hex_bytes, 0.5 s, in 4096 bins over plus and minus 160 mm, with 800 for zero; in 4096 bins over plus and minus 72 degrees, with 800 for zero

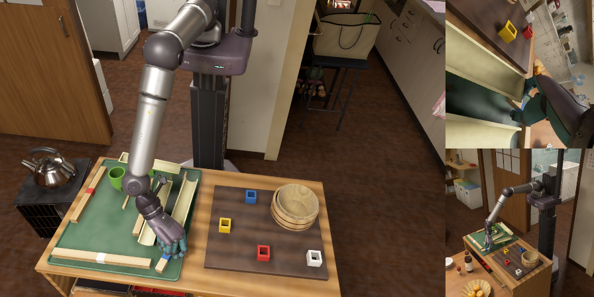R -124 829 405, -13 94 -30, 93 1 -37, 36, tips 15 21 125, 24 72 125, 6 72 125, -10 40 66, -21 39 60. Base. Camera 853, 3 70 71, 100 -4 0

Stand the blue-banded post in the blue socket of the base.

800800800800800800C658028587F77FE79F7FE7FE7877FF800800800800800800800800800
